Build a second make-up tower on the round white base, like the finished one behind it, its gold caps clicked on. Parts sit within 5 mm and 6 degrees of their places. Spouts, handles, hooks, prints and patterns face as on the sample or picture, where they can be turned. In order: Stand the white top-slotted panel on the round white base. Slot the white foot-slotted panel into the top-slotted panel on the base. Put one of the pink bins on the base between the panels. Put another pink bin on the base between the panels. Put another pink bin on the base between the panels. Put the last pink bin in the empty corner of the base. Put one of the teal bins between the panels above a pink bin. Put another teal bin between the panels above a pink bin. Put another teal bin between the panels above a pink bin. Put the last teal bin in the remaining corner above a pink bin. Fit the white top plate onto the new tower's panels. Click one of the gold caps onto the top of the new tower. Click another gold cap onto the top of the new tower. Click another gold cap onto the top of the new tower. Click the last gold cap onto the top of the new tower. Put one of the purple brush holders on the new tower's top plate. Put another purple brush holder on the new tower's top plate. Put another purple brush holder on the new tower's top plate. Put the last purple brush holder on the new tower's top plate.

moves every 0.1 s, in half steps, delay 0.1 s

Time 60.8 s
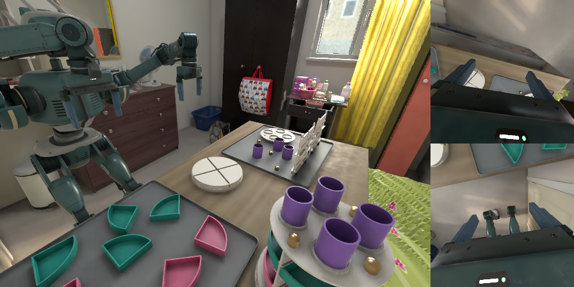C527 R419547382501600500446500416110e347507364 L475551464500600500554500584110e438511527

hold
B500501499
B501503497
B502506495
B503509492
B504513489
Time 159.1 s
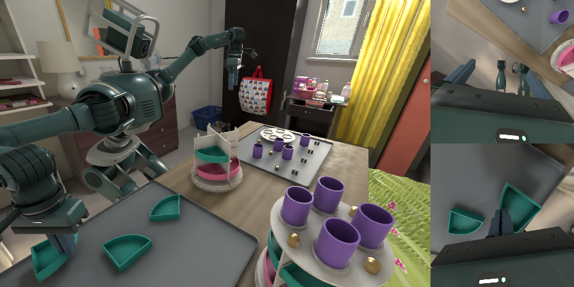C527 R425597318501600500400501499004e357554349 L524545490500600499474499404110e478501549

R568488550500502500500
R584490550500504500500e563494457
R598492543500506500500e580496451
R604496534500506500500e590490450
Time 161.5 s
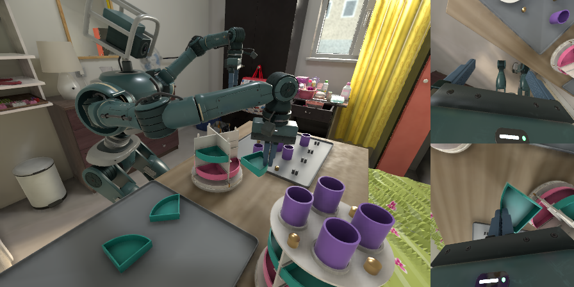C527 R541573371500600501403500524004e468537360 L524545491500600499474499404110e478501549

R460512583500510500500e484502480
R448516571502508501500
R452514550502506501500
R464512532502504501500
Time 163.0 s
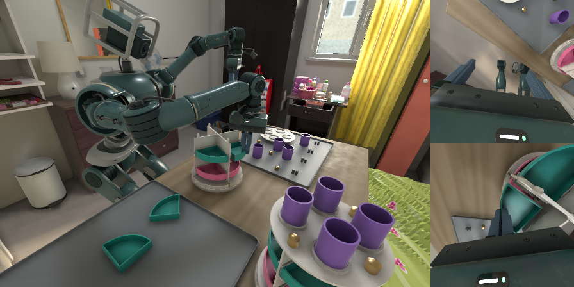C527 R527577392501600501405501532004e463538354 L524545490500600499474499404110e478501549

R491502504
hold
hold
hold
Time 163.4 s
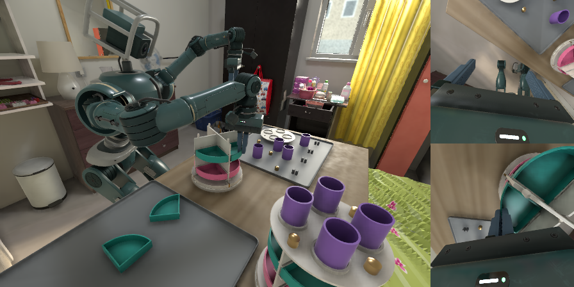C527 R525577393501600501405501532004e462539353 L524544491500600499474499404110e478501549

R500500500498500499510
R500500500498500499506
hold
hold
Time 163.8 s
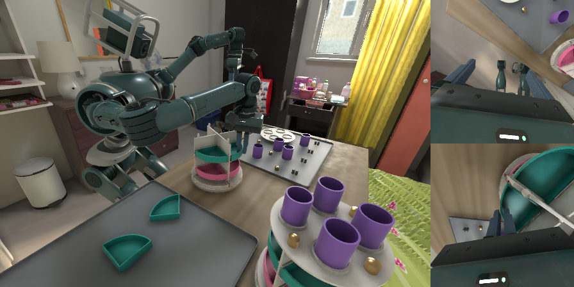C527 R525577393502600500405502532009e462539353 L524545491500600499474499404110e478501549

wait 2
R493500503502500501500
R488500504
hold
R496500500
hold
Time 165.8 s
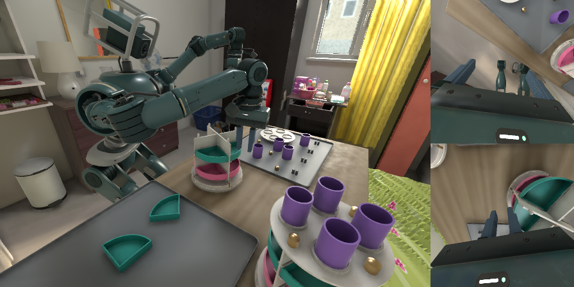C527 R524567376501600501409501541023e457535349 L524545491499600499474499404110e478501549

R427552454499510502500
R419558468500512500500
R412560478500514500500
R411560484499514502500
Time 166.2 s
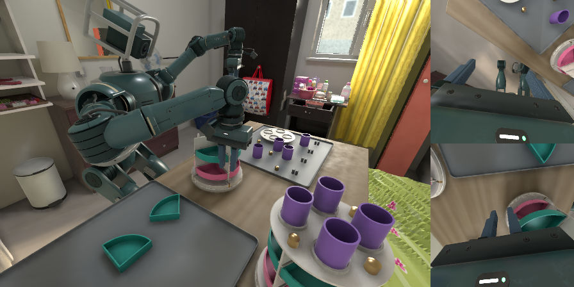C527 R509577365501600501412501548023e441542338 L524545491499600499474499404110e478501549

R409556488499512502500
R407550486500510500500
R403542486500508500500
R401534488501506503500
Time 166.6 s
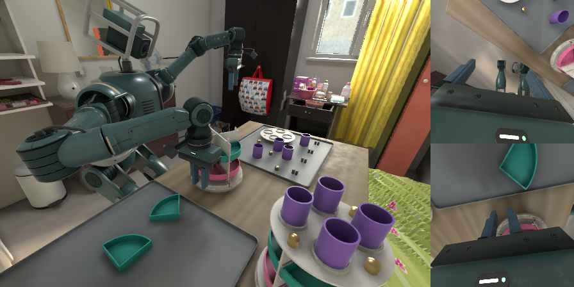C527 R490589362501600500417501555023e421547331 L524545491499600499474499404110e478501549

R404526487501504503500
R410518489500504500500
R432510492500502500500
R454506495
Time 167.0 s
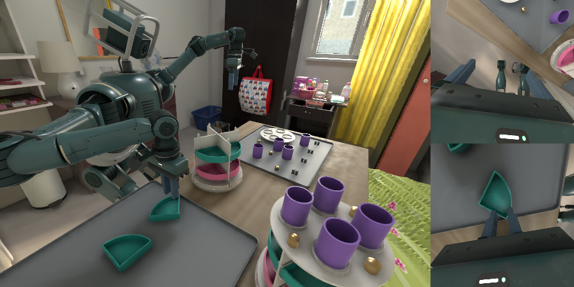C527 R469596359501600500419501559023e400549330 L524545490499600499474499404110e478501549

R478502498
hold
R500500500
hold
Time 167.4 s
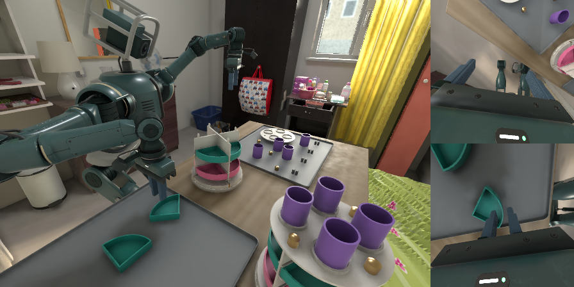C527 R463596359501600500419501559023e393549331 L524545491499600499474499404110e478501549

hold
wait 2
R500514500
R501530498
R501534498
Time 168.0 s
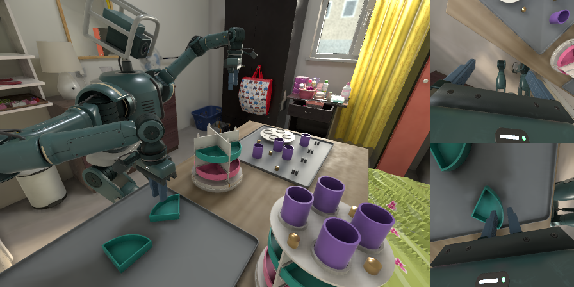C527 R463598359501600500419501559023e393549331 L524544491500600499474499404110e478501549

R500530500500500500478
R500520500
R500510500
hold
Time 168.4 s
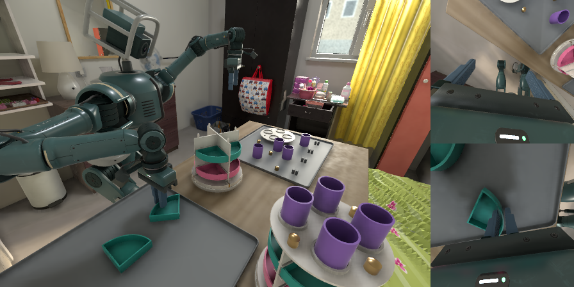C527 R463604358501600500419501559009e393549331 L524544490500600499474499404110e478501549

hold
hold
hold
R500482500
R502466501
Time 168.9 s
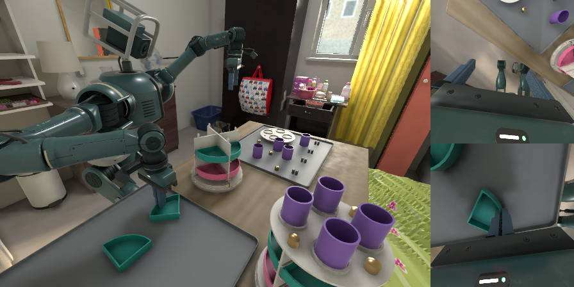C527 R463604359500600500419501559004e393549331 L524545490500600499474499404110e478501549

R508466503
R518474504
R540478511500496500500
R561476519500494500500
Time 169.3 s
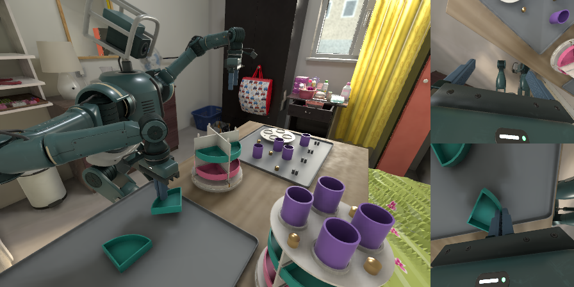C527 R466597359501600500419501558004e395549331 L524544490500600499474499404110e478501549

R579464521500494500500e595490496 Le500498500
R587448519500492500500e599480503
R576426510498492499500
R559412504498492499500
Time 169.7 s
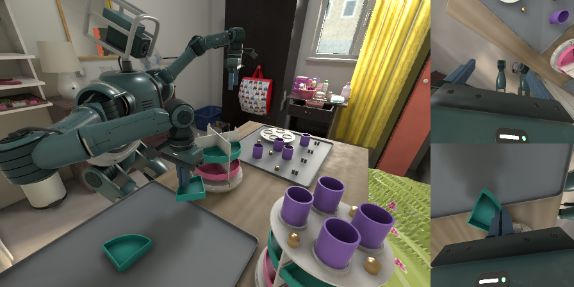C527 R483587363500600500416500554004e414547330 L524544490500600499474499404110e478500549

R532404509501492498500
R512402522500490500500
R491410544500490500500
R479422567500490500500e531460515
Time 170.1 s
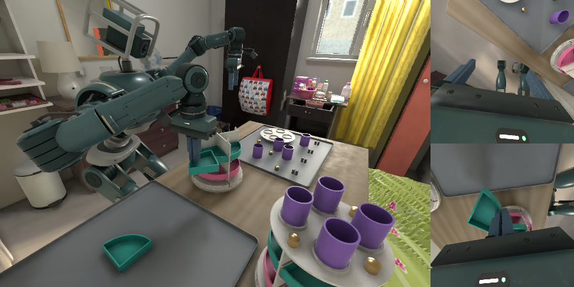C527 R488567367501600500412501548004e426541332 L524545490500600499474499404110e478500549

R470432582500490500500e521446516
R464442588500490500500e513432520
R462454594502492501500e515438521
R463464597502492501500e526448526
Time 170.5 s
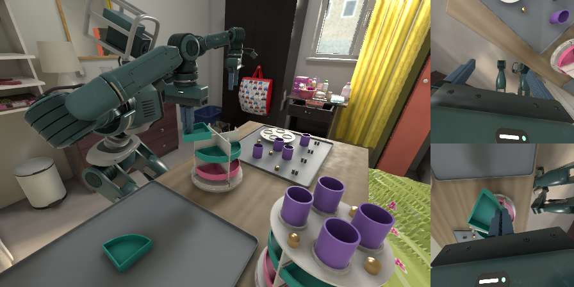C527 R481553384501600499409501541004e431530336 L524545491499600499474499404110e478501549

R470488592502490501500e533464526
R478518583502490501500e535478524
R493554564502492501500e533498516
R507584545502494501500e531516510
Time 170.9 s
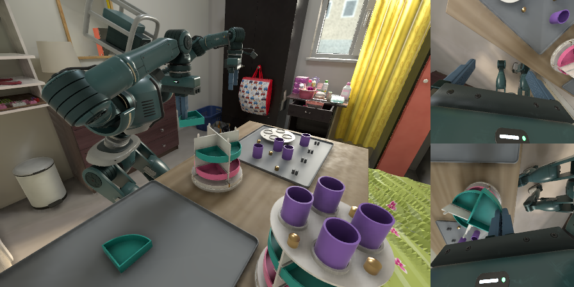C527 R475553403501600499406501535004e438521341 L524545491500600499474499404110e478501549

R517596525503494499500
R521594508
R519572500
R513548499
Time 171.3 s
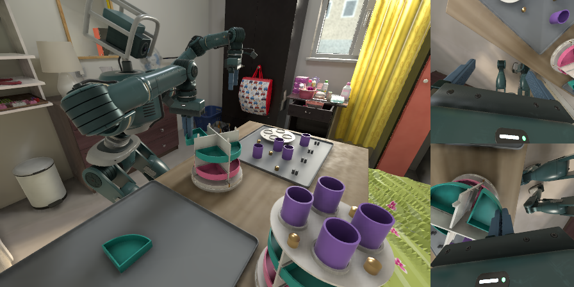C527 R479572408500600500405500532004e443527342 L524545490500600499474499404110e478501549

R506524499
hold
R500500500500498500500
hold
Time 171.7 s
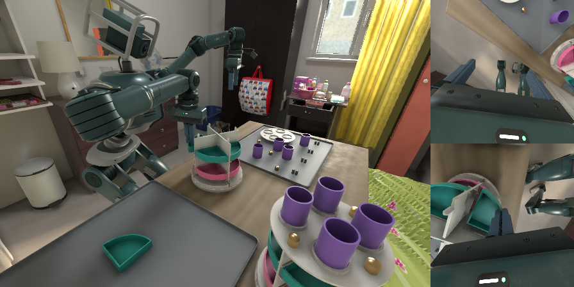C527 R480577408501600500405501532004e444530342 L524544490500600499474499404110e478501549

hold
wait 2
R512500496498500499500
R521502492
R520504491
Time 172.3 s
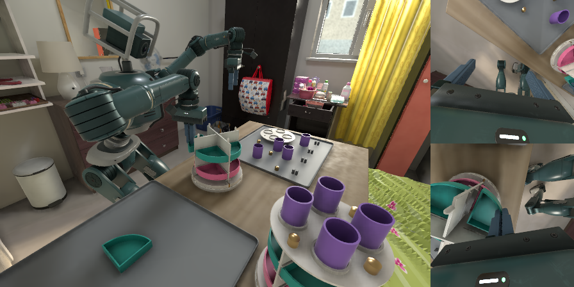C527 R481577407501600500405501531004e444530342 L524544491500600499474499404110e478501549

R513504494
R508502498
hold
hold
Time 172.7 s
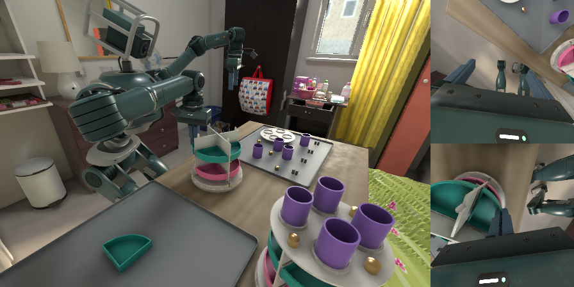C527 R484577406501600500405501531004e445531342 L524544490500600499474499404110e478501549

hold
R498500499500500500510
R500500500500500500506
R500500500
hold
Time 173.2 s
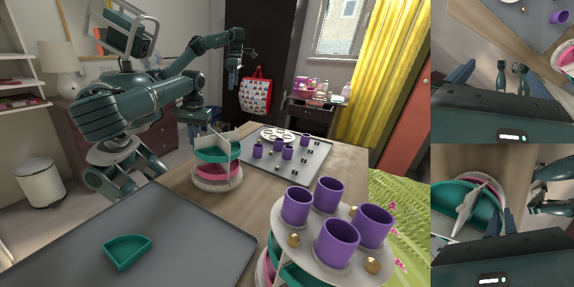C527 R484577406501600500405501531013e445531342 L524545490500600499474499404110e478501549

hold
hold
R507500497
R512500496
R509500496
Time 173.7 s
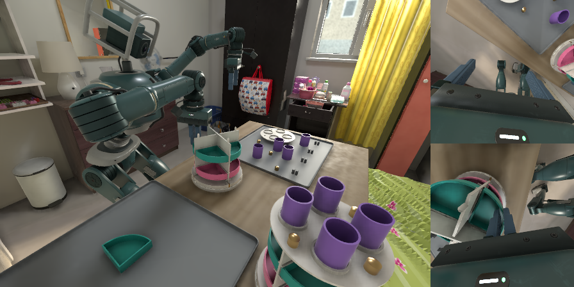C527 R485577406501600500405501531009e445531342 L524544491500600499474499404110e478501549

hold
hold
hold
R496482502
R493466503500500500514e495478504
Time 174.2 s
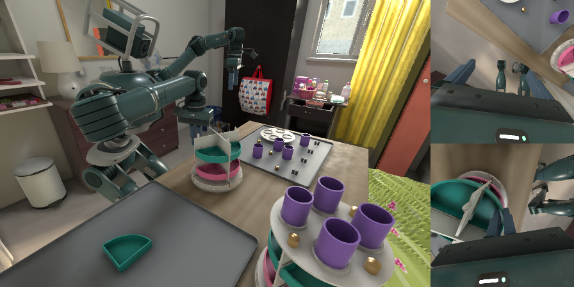C527 R486577405501600500405501531009e446531342 L524545490500600499474499404110e478501549

R491462499500504500500
R488462493500508500500
R482458479500516500500
R475452468500524500500
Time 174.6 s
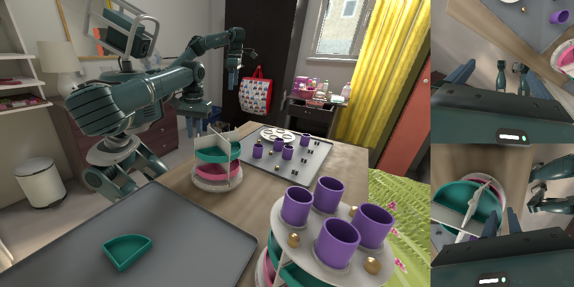C527 R484570405501600500406501534023e444527342 L524545491499600499474499404110e478501549

R472454459500532500500
R473462452500536500500
R477482446500538500500
R485506441500538500500
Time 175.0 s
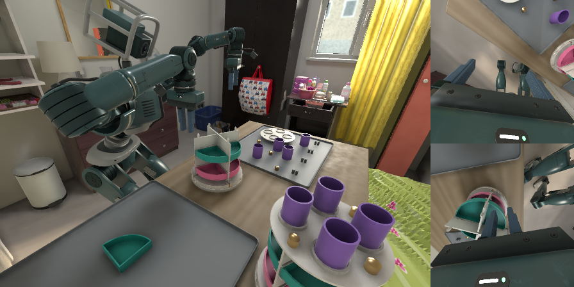C527 R479560397501600500416501554023e435526338 L524545491499600499474499404110e478501549

R493538436499538502500
R500564436499536502500
R506582438500534500500
R508590442500530500500
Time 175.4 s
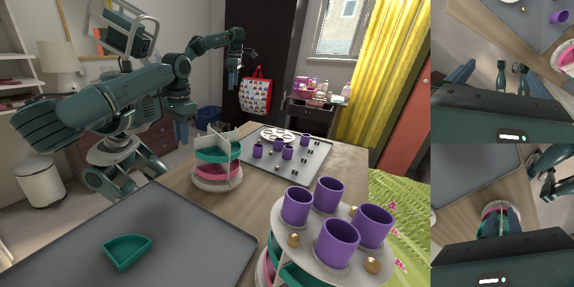C527 R477567384501600500434501575023e425534333 L524545491499600499474499404110e478501549

R505590439500528500500
R499586433500528500500
R486576425500528500500
R474564417498528499500
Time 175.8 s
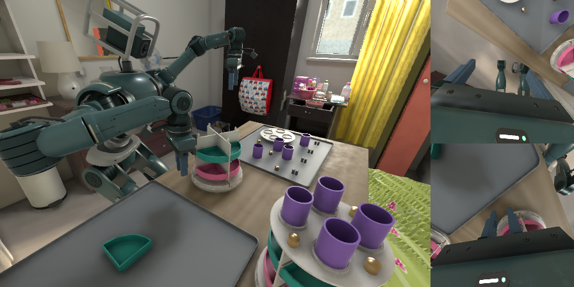C527 R478586370501600500452500588023e415543330 L524545491499600499474499404110e478501549

R460542413498526499500
R447524412500526500500
R437506413500524500500e411530515
R432494417500520500500e420536518
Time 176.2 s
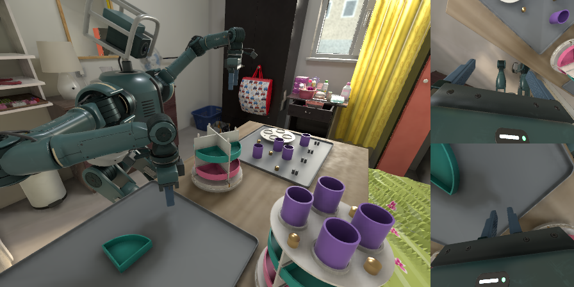C527 R470596352501600500471500596023e398550330 L524545490499600499474499404110e478501549

R433492422500518500500
R439496428500516500500
R452502444499512502500
R472504466499506502500
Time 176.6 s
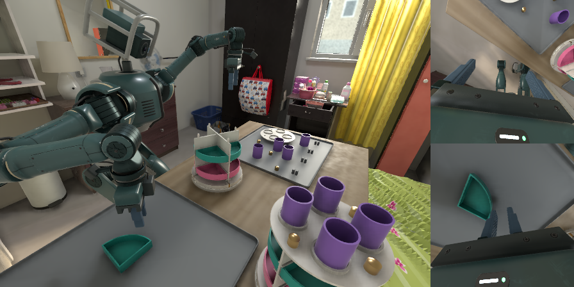C527 R456595335501600501485500599023e381557335 L524544490499600499474499404110e478501549

R486504484
hold
hold
R500500500
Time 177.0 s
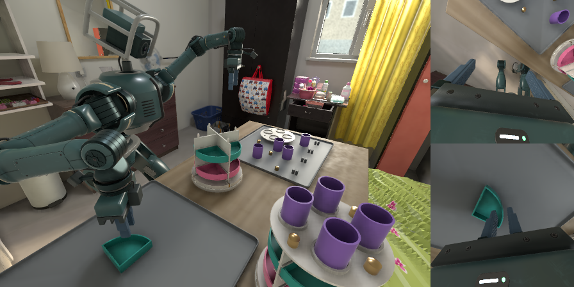C527 R452596330501600500487500599023e378557336 L524545491499600499474499404110e478501549

hold
hold
R500500500500502500500
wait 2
R500514500498500499500
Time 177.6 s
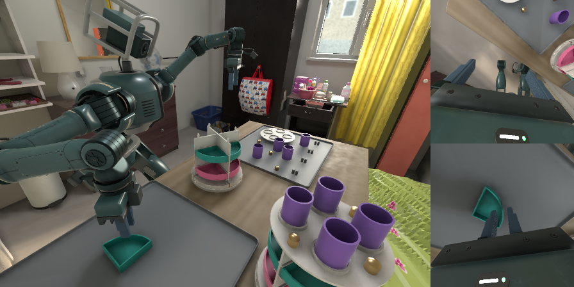C527 R452596330501600500488500599023e378557336 L524545491500600499474499404110e478501549

R500530500
R500536500
R500532500500500500478
R500520500
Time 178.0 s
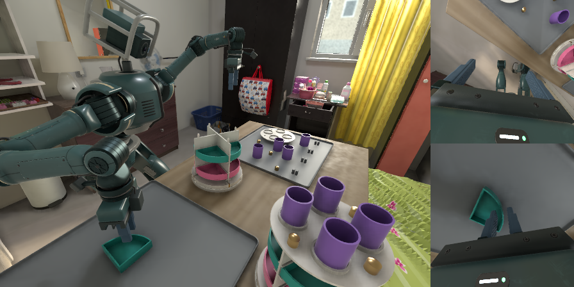C527 R452601330501600499488501599023e377557336 L524544490500600499474499404110e478501549

R500508500
R500502500
hold
hold
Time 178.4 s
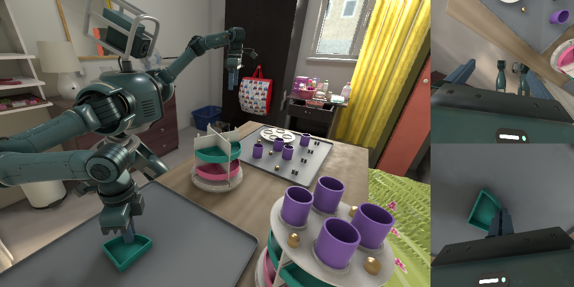C527 R452604330501600499488501599004e376557337 L524544491500600499474499404110e478501549

R500484500
R502468501e504504498
R508466505500502500500e510502495
R516476512e521500492
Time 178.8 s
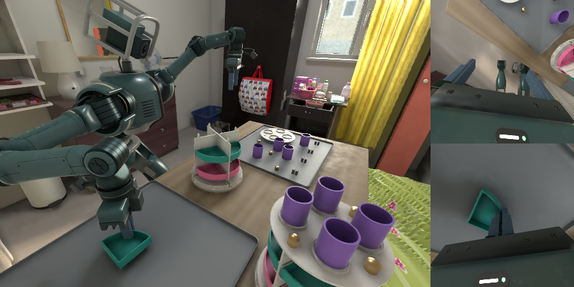C527 R452600330501600499488501599004e377557336 L524545491499600499474499404110e478501549

R530486524500504500500
R546494536500508500500
R563496549500512500500
R578492561500514500500
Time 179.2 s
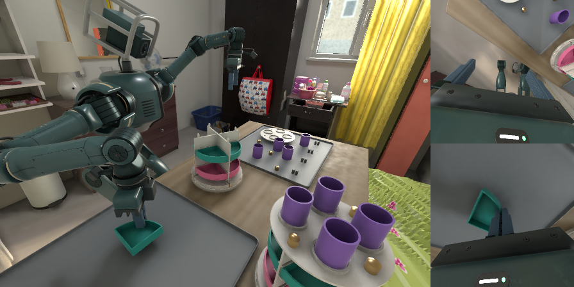C527 R460597336501600499493501600004e383556334 L524544490500600499474499404110e478501549

R582488565500514500500
R581484567500514500500
R579476566503512499500
R578470568501512498500
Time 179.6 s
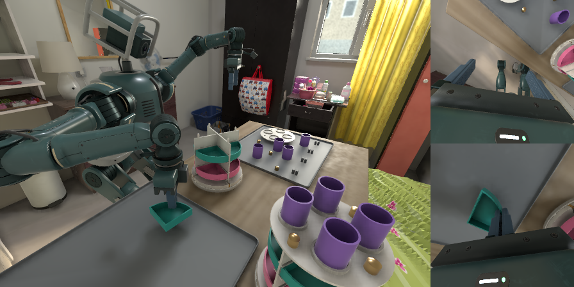C527 R477594350500600499503501600004e402548330 L524545491500600499474499404110e478501549

R573460567501512498500
R566448565500510500500e585458515
R554430557500506500500
R539418551500504500500
